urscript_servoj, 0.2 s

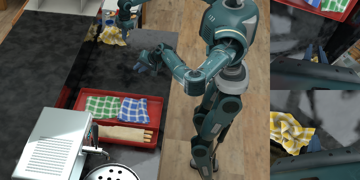R joints 83 25 -85 69 83 -88 -2, 570 -148 65, 2 0 -100, -72 70 -1, 0. L joints 104 68 -112 135 54 -54 -10, 443 199 128, 60 -24 -77, 80 8 60, 19. Torso joints 490. Base. Camera 247 1701 1359, 10 -73 -67, -99 -15 1
servoj([1.4460, 0.4363, -1.4910, 1.2084, 1.4456, -1.5432, -0.0310]) # right
rq_move(255) # right
servoj([1.8224, 1.1907, -1.9590, 2.3546, 0.9414, -0.9407, -0.1815]) # left
rq_move(210) # left
set_torso([0.490])
set_base([0.000, 0.000, 0.0000])

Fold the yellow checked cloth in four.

servoj([1.4443, 0.4315, -1.4897, 1.1913, 1.4509, -1.5481, -0.0328]) # right
rq_move(246) # right
set_base([0.000, 0.000, 0.0001])
